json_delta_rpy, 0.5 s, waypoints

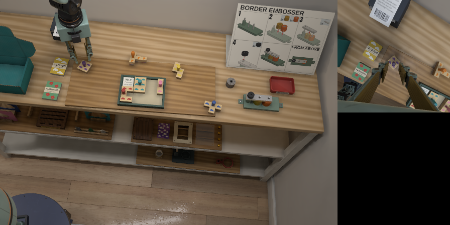R 623 -441 101, 0 0 -100, 14 -99 0, 40. Base. Camera -320 -619 1375, 44 -11 -89, -14 -99 5

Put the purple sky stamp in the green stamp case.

{"arm": {"position": {"x": 0.1, "y": 0.0, "z": -27.3}, "rotation": {"roll": 0.1, "pitch": -0.1, "yaw": -0.1}}, "base": {"forward": 0.1, "left": 0.2, "turn_left": 0.0}}
